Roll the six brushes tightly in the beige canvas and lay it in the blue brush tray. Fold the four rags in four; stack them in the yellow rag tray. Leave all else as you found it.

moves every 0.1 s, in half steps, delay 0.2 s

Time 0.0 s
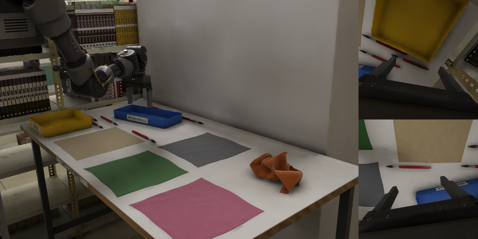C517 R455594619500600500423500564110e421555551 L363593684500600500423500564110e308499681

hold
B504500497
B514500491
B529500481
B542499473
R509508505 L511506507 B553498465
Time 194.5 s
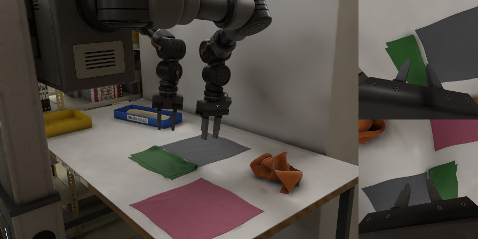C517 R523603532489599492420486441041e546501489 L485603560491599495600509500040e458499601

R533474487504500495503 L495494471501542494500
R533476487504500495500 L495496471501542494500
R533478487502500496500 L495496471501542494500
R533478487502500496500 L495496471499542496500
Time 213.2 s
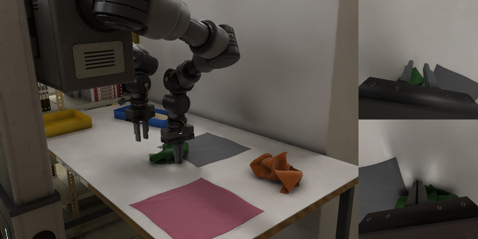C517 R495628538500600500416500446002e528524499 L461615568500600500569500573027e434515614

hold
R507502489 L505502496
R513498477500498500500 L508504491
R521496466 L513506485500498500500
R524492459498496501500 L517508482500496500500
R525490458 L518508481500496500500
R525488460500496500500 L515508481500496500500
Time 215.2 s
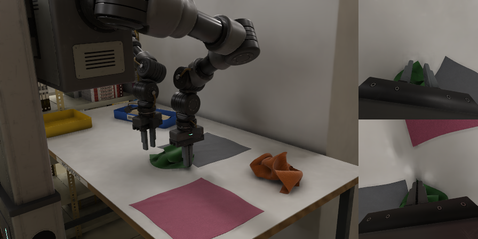C517 R503625525500600500417500444002e540520490 L469622559500600499567500575027e443521607

L507516492
L502514496
L500512500
L500510500
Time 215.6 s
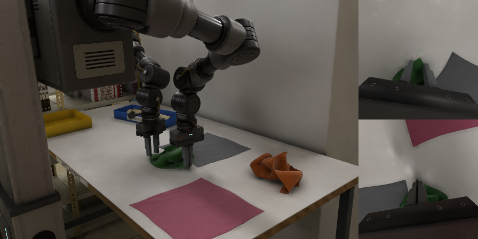C517 R503625525500600500417500444002e540520490 L471626557500600500567500575027e446526604

L500506500500498500497
hold
L500506500500500500493
hold
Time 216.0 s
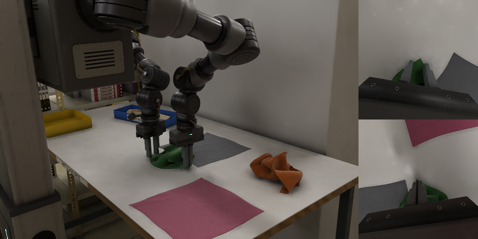C517 R503625525500600500417500444002e540520490 L471627557500600500566500575026e446527603

hold
hold
L498506501501500502496
hold
hold
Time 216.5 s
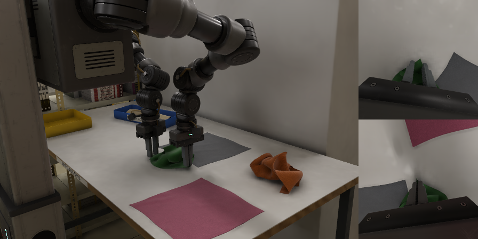C517 R503625525500600500417500444002e540520490 L471627556501600500566500575020e446527603

hold
L498506501500500500495
hold
hold
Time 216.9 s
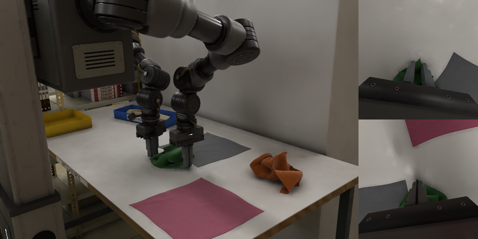C517 R503625525500600500417500444002e540520490 L471627556500600500566500575017e446527603

hold
L498506501500500500494
L498506501500500500494
L498506501500500500495
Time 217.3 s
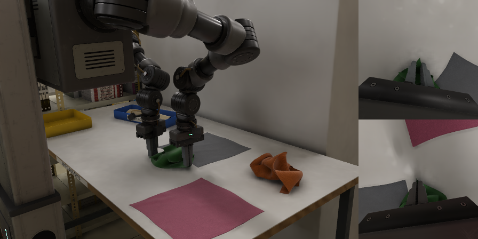C517 R503625525500600500417500444002e540520490 L471627557500600500566500575004e446527603

hold
hold
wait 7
R500494500498498501500 L497496502
R499488498 L496484505501502502500
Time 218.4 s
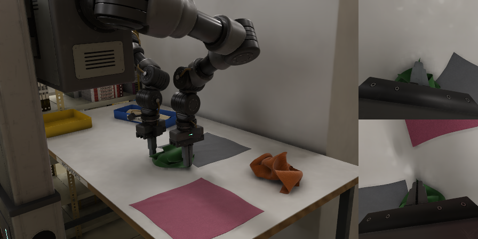C517 R503625525500600500417500444002e540520490 L471627557501600500567500575000e446527603

R498478497500498500500 L496470508500504500500e503472510
R495476494 L495460509500504500500
R497478492500498500500 L493464508500504500500
R499484496 L495474504
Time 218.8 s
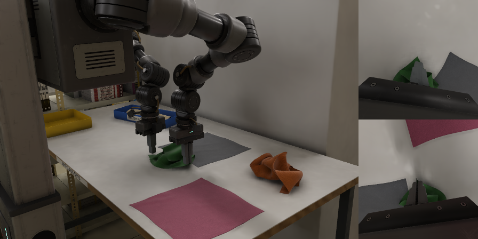C517 R503622525500600500418500443002e540519490 L471624558501600500568500574000e446524604

L498486501
R500496500
hold
hold
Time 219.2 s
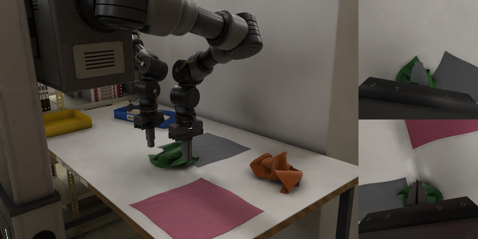C517 R503619524500600500418500442002e541517490 L470619558501600500569499573000e446520606

hold
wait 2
R500502500 L499506498500498500511
R502504499 L496514495500494500530
R503504498503498500500 L495520494500490500500
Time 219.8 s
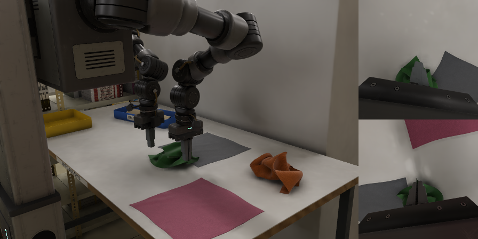C517 R503619524500600500418500442002e541516490 L470619558500600500569500573000e446520606

R506504498504500502500 L497522492500490500522
R506504498 L503522488500492500500
R505504496502500503500 L508522484
L512516486500498500500
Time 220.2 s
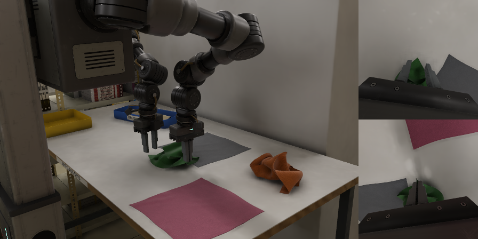C517 R503620524499600502418500442002e542517489 L469623557500600500564500577035e445523605

R503502498 L511512491
L508510494
L502510499
L500510500
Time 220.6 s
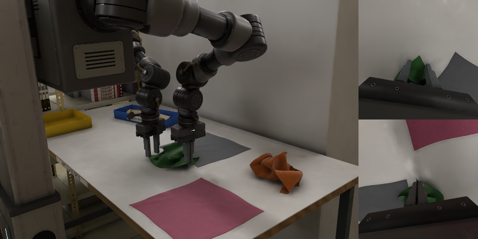C517 R504620523498600503418500442002e543518487 L471626555500600500563500577035e447526603

L498510501
L500506500
L500506500500500500494
hold
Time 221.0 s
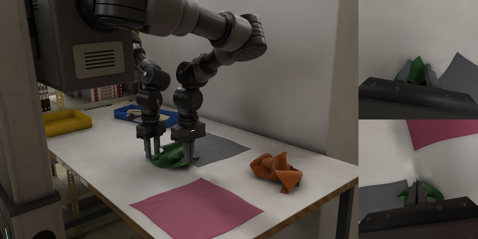C517 R504620523498600503418500442002e543518487 L471627555500600500563500577035e447527602

hold
hold
L498506501500500500496
hold
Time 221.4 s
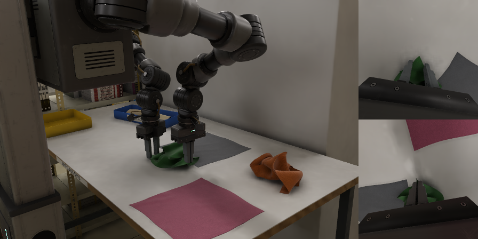C517 R504620523498600503418500442002e543518487 L472627555500600500563500577029e447527602

L498506501500500500495
hold
L498506501501500502495
hold
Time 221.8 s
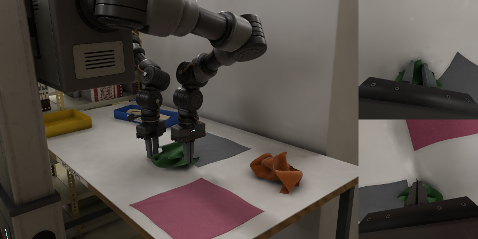C517 R504620523498600503418500442002e543518487 L472627555501600500563500577021e447527602

L498506501500500500495
hold
L498506501500500500494
L498506501501500502494
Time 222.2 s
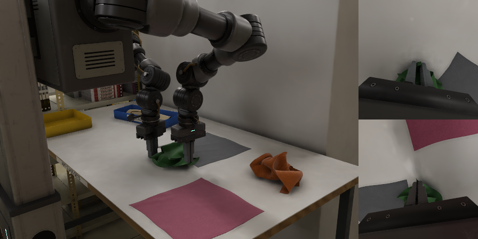C517 R504620523498600503418500442002e543518487 L471627554501600500563500577012e447527602

hold
hold
hold
hold
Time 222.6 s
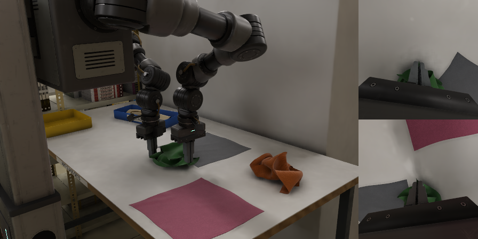C517 R504620523498600503418500442002e543518487 L471627554500600500563500577004e447527602

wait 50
R497486500 L498492507500502500500
R496472498499500498500 L494476512500506500500
R494454499 L490454520500510500495
R492448496496500498500 L487442523500512500500e492448526
R493440498496500498500 L488436524500514500500
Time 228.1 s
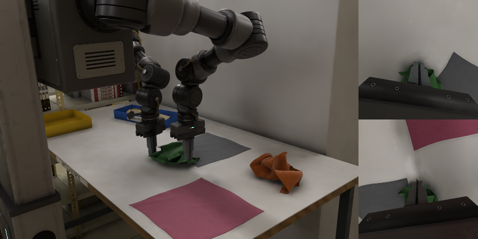C517 R504617523499600502418500442002e544516488 L471624556500600500565500576003e447526603

R496440498 L490436523500514500500
R499442498 L493436521500512503500
R500442500499498498500e503448508 L495434519501510502500
R502442499 L497432515501508502500
